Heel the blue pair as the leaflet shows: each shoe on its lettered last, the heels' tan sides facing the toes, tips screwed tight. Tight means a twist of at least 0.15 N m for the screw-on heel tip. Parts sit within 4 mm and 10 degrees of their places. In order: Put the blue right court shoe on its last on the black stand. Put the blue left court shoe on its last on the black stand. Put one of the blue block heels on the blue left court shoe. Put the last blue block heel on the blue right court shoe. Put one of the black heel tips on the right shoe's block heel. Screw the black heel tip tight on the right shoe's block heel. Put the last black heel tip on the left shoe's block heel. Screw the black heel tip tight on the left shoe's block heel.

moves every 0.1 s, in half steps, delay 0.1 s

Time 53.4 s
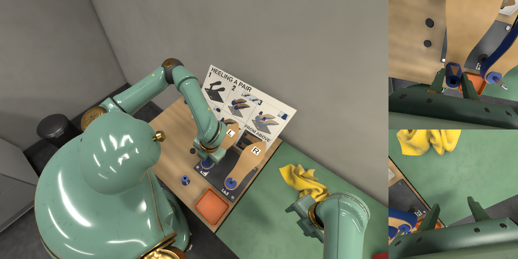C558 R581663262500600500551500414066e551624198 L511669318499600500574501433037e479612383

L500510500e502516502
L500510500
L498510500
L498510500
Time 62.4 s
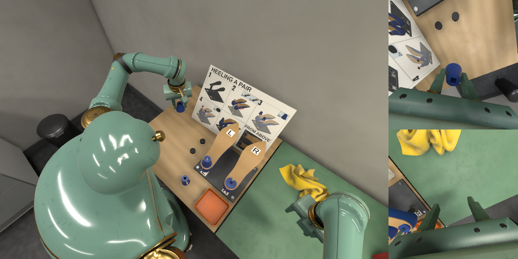C558 R581663262500600500551500414066e551624198 L482663381500600501401501484036e422628414

L532468398498532502500
L543474397498532500500
L550484400498532500500
L558492402498534500500
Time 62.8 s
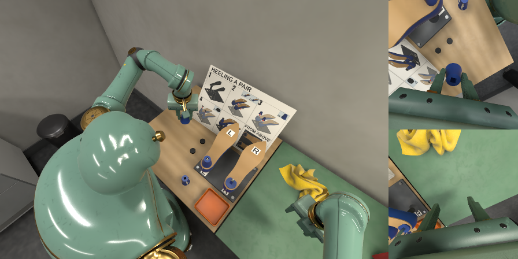C558 R581663262500600500551500414066e551624198 L489656360500600501400500507036e442619410

L563498405498532500500
L565502407498532500500e606512435
L566504410498532500500
L567506408498534500500
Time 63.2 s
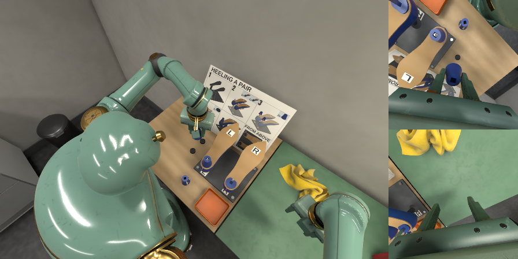C558 R581663262500600500551500414066e551624198 L503655338499600501406499533036e464618399

L567506408500532498500
L566506410500532498500
L566506410498530498500
L566506410498526500500
